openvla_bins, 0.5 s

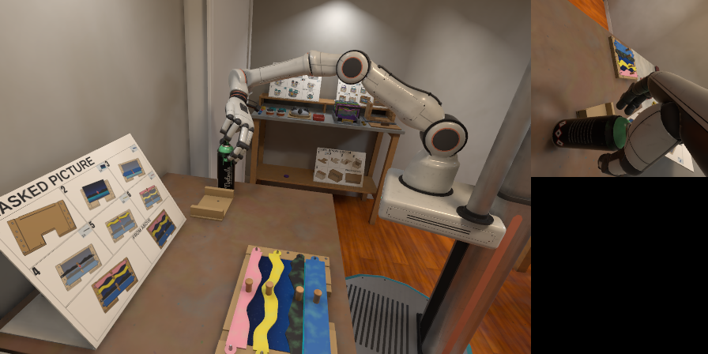R -134 -87 1016, -48 87 9, 50 36 -79, 94, tips 21 9 177, 30 124 178, 6 124 178, -14 54 84, -30 54 77. Base. Camera 519, 7 -90 -43

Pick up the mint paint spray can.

128 128 128 128 128 128 149 128 134 128 131 122 128 131 121 128 127 131 137 127 130 134 128 128 128
